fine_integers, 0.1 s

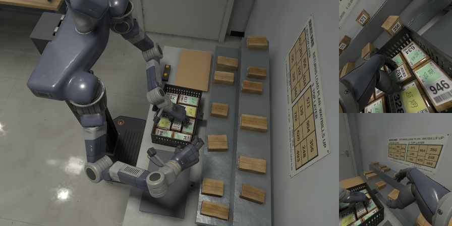R 455 -242 312, 1 71 -70, 80 42 43, 66, tips 15 6 124, 23 87 125, 7 87 125, -10 40 66, -21 39 60. L 386 -30 59, -1 3 -100, -100 5 1, 45, tips 14 -17 124, 24 -77 125, 6 -77 125, -10 -43 56, -22 -42 51. Base. Camera 448 -649 1312, -8 47 -88, 98 18 0
45550,-24175,31186,-11811,-23402,-9814,6594,1455,610,12434,2338,8671,12534,650,8736,12538,-973,3988,6591,-2108,3865,5992,38571,-2979,5871,-21508,22677,423,4466,1381,-1721,12422,2368,-7686,12519,601,-7687,12540,-1009,-4265,5596,-2210,-4211,5100,0,0,0

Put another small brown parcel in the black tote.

45548,-24175,31188,-11811,-23399,-9814,6601,1462,573,12434,2335,8643,12531,647,8711,12541,-980,4008,6541,-2083,3858,5999,38659,-3063,5921,-21608,22584,446,3004,1438,-3149,12206,2362,-7162,12523,579,-6881,12341,-1044,-4213,5575,-2173,-4216,5098,-3,13,3
